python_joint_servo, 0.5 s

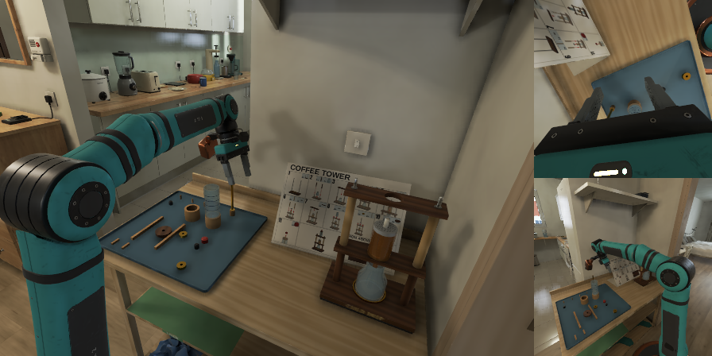R joints 17 5 88 -18 93 -72, 637 -253 255, -18 -27 -95, -82 57 0, 73. Base. Camera -217 -338 676, 90 -1 -44, 1 -100 4
arm.servo_j([0.304, 0.082, 1.533, -0.315, 1.621, -1.265])
arm.gripper.move(0.073)
base.move(0.000, 0.000, 0.000)

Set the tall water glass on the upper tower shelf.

arm.servo_j([0.113, 0.150, 1.551, -0.383, 1.612, -1.137])
